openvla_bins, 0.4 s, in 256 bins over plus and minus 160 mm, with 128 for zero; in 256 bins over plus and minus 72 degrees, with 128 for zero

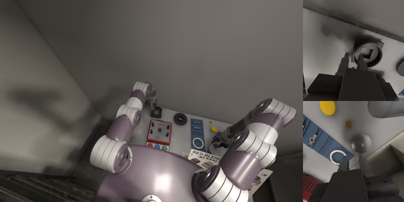R 464 309 830, 1 58 82, 68 60 -42, 32. L 1 67 1055, 0 59 81, 99 13 -9, 28. Base. Camera 971, 0 -59 -81

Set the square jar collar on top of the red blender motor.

152 155 135 128 136 139 86 128 128 128 128 128 128 75 128 128 128
